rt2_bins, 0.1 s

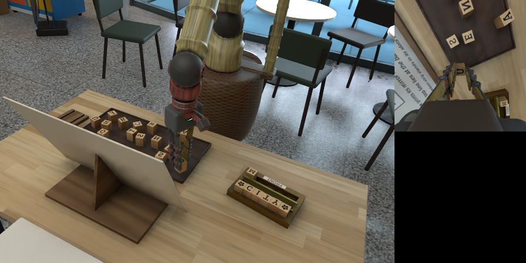R 644 113 70, 0 0 -100, -91 41 0, 25. Base. Camera 1265 405 668, -75 -30 -59, -42 90 7

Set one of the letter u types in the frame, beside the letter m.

0 126 132 136 128 128 130 255 128 128 128
